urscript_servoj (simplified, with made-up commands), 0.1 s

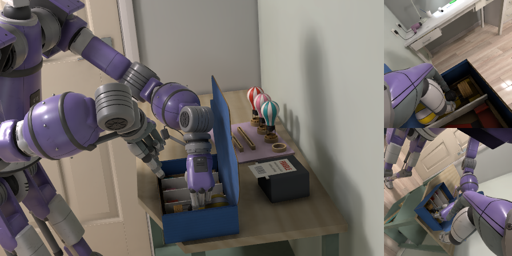R joints 71 54 -34 76 -74 95 74, 508 -301 271, 38 17 -91, -41 91 0, 18, tips 15 24 125, 15 70 126, 6 43 74, -10 40 66. L joints 71 -2 -60 51 60 -63 -25, 516 -112 61, -14 10 -98, -39 91 15, 11, tips 15 -29 124, 16 -65 125, 6 -45 63, -10 -43 56. Torso joints 499. Base. Camera 928 -1326 815, -29 88 -39, 96 28 -9
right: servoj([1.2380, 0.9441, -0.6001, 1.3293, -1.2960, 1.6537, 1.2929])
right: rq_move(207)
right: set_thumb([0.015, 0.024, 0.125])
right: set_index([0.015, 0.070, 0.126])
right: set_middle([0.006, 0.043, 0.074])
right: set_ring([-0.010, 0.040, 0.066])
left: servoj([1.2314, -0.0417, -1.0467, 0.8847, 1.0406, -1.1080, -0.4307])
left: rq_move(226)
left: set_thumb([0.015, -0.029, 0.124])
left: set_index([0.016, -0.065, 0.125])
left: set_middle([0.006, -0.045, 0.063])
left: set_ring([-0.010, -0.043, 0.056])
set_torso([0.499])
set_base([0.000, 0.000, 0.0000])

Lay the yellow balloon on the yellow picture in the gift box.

right: rq_move(209)
left: servoj([1.2471, -0.0323, -1.0858, 0.8862, 1.0744, -1.0914, -0.4194])
left: rq_move(224)
left: set_thumb([0.015, -0.028, 0.124])
left: set_index([0.015, -0.066, 0.125])
left: set_middle([0.006, -0.044, 0.063])
left: set_ring([-0.010, -0.042, 0.056])
